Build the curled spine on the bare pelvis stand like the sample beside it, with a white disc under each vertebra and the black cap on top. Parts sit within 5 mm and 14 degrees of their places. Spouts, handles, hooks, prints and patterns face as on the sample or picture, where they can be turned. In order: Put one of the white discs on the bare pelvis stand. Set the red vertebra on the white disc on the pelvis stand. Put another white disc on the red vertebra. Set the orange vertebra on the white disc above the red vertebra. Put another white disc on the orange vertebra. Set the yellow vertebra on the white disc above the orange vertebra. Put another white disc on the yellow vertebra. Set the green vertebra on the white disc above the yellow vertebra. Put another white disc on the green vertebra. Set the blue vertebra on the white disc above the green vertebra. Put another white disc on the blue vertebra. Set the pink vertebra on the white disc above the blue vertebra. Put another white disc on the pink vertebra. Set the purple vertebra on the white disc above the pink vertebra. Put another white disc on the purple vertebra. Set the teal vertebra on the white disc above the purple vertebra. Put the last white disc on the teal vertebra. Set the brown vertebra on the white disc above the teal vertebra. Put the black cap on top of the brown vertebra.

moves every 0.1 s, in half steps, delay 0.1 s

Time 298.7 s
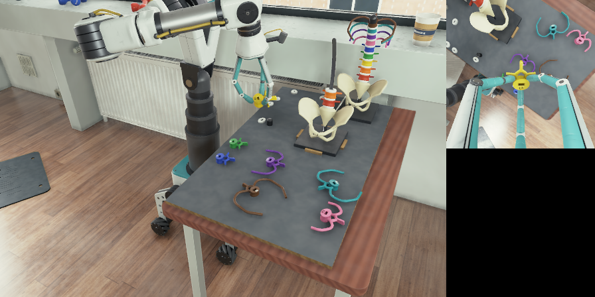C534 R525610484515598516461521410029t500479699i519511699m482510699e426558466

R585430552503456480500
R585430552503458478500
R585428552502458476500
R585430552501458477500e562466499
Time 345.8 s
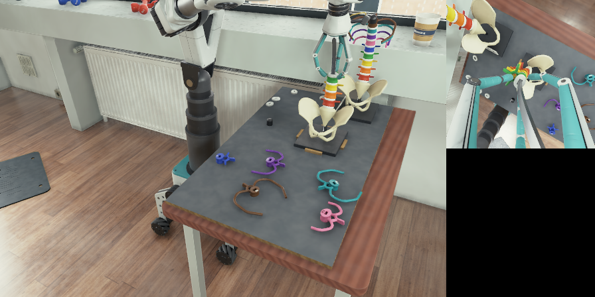C534 R588613531510598516448519417041t500473700i523513700m477513700e501534481

R467460492
R442464485501502504500
R417476479499502506500
R397498471496502505500e420496465
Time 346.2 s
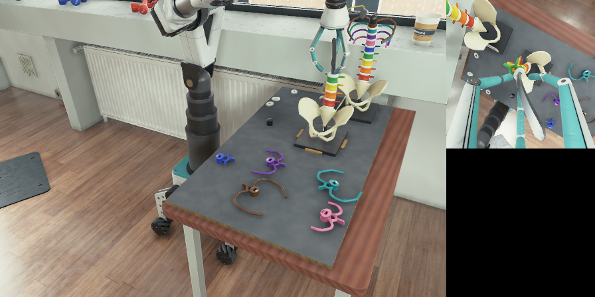C534 R583608530508598516447518417041t500473700i523513700m477513700e497532480

R386520467493502508500
R382538465492504506500
R384548463490506507500
R386556462489506505500
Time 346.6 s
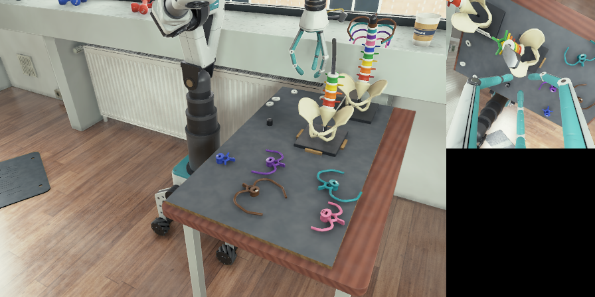C534 R565609524506599513445514417041t500473700i523513700m477513700e482532473

R388560463489504505500e410528469
R390562464489504505500
R392564465489506505500
R392566465489506505500
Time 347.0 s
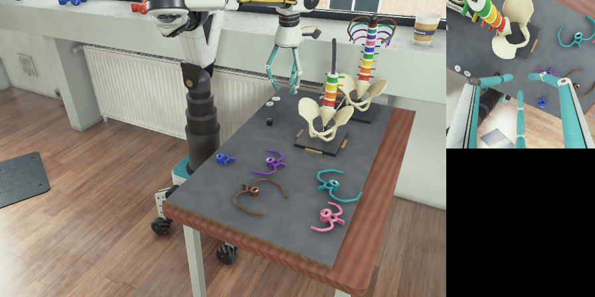C534 R546620517504600507443508419041t500473700i523513700m477513700e467536468

R394570464489506505500
R394570464488504504500e401572480
R394570464488504504500
R395572465488504504500e395582492
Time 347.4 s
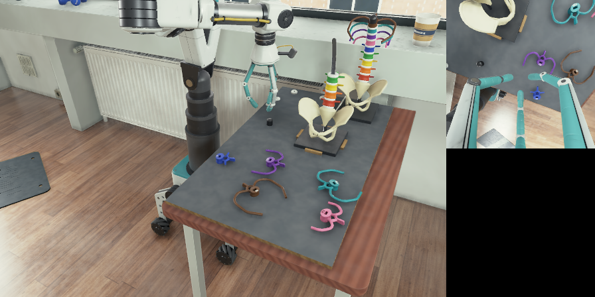C534 R528632510502600501440502420041t500473700i523513700m477513700e451545464

R397572464488506504500e394584501
R398574466488506504500
R401574466488506504500
R409572470488506504500
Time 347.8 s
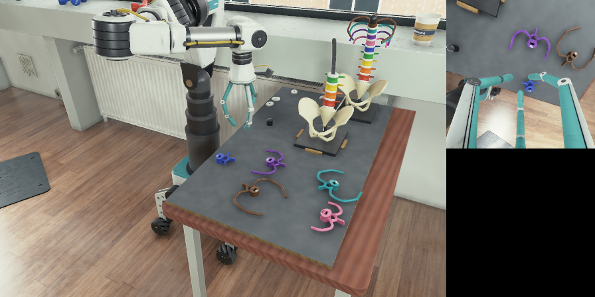C534 R510644502500600494437495422041t500473700i523513700m477513700e434559464

R419568475488504504500
R437560479
R455552486494502502500
R472540493496502501500
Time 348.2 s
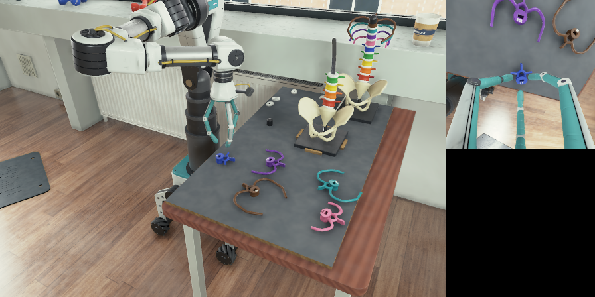C534 R495657497498599488435490424041t500473700i523513700m477513700e418568468

R486528498
R496514501
hold
hold
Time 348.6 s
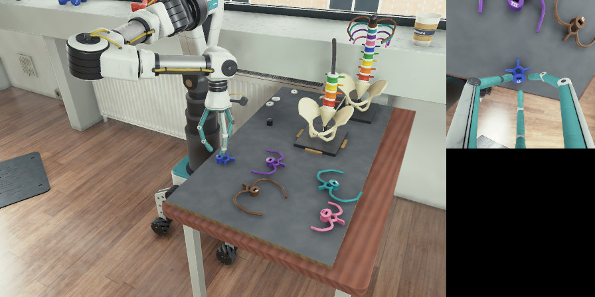C534 R492663495498599486435488425041t500473700i523513700m477513700e415571469

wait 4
R501498502
hold
hold
hold
R501502504500498500500
R501508504
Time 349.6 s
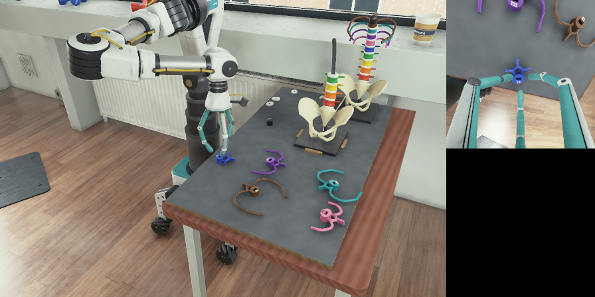C534 R492663495497599486435488425041t500473700i523513700m477513700e416570469

R502518506500496500500
R502526503
R502528503
R500526503500498500500
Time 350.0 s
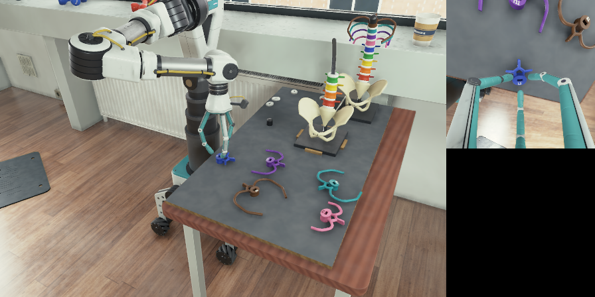C534 R492666496498599486436488424041t500473700i523513700m477513700e417570468

R500520503
R500512503
R500506503
hold
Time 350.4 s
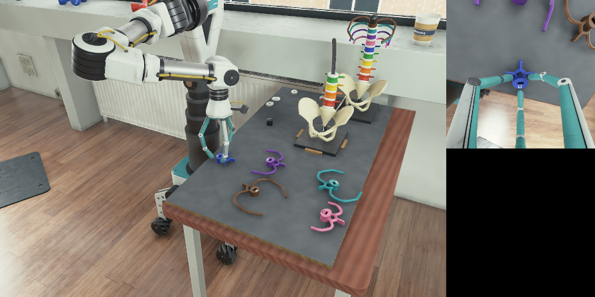C534 R492670496498599486437488423041t500473700i523513700m477513700e419570468

hold
hold
hold
Rt500502500i498499500m502499500
